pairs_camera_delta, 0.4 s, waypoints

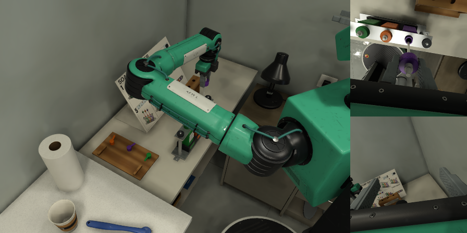R 657 -402 1200, -77 -43 48, 63 -39 67, 110. L 126 -149 1279, -1 68 74, 52 -63 58, 33. Base. Camera 1136, 1 -68 -74

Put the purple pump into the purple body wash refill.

R: position x=+0 y=+0 z=+0 rotation rx=+0.1 ry=+0.0 rz=+0.0 | L: position x=+0 y=+52 z=+58 rotation rx=-0.1 ry=-0.4 rz=+0.4 grip=-10
